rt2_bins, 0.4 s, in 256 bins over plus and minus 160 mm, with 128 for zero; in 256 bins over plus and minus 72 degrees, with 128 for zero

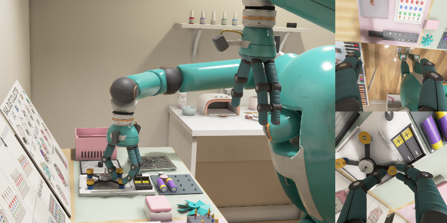R 557 -103 46, 1 -1 -100, -79 62 -2, 21, tips 0 -20 145, 12 18 146, -12 18 146. L 383 302 318, 0 0 -100, 0 -100 0, 126, tips 0 75 145, 12 -74 147, -12 -74 147. Base. Camera 746 1070 481, -25 -95 -21, -97 25 4

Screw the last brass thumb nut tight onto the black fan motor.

0 128 129 128 129 129 212 213 128 128 128 128 128 128 128 128 128 128 128 128 128 128 128 0 128 128 128 128 128 128 128 128 128 128 128 128
